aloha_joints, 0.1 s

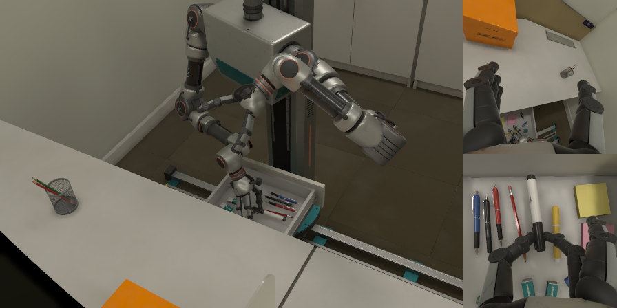R joints 19 6 -88 99 25 -62 68, 251 186 53, -8 52 -85, 95 31 10, 10, tips 0 -16 144, 23 81 144, 0 12 145, -23 88 140. L joints 57 77 -12 133 -100 81 -24, 471 320 659, 84 -21 -51, 4 -90 43, 126, tips 0 76 145, 23 -74 147, 0 -74 147, -23 -74 147. Torso joints 592. Base. Camera 1109 1224 1563, -44 -60 -67, -75 65 -8
[1.000, 1.341, -0.203, 2.317, -1.740, 1.422, -0.413, 1.00, 0.000, 0.076, 0.145, 0.023, -0.074, 0.147, 0.000, -0.074, 0.147, -0.023, -0.074, 0.147, 0.323, 0.098, -1.533, 1.727, 0.429, -1.088, 1.185, 0.08, 0.000, -0.016, 0.144, 0.023, 0.081, 0.144, 0.000, 0.012, 0.145, -0.023, 0.088, 0.140, 0.592, 0.000, 0.000, 0.000]

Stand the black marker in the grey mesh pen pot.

[0.999, 1.342, -0.203, 2.318, -1.741, 1.421, -0.412, 1.00, 0.000, 0.076, 0.145, 0.023, -0.074, 0.147, 0.000, -0.074, 0.147, -0.023, -0.074, 0.147, 0.369, 0.116, -1.567, 1.871, 0.328, -1.205, 1.222, 0.00, 0.000, 0.001, 0.137, 0.023, 0.078, 0.145, 0.000, -0.011, 0.133, -0.023, 0.085, 0.142, 0.592, 0.000, 0.000, 0.000]
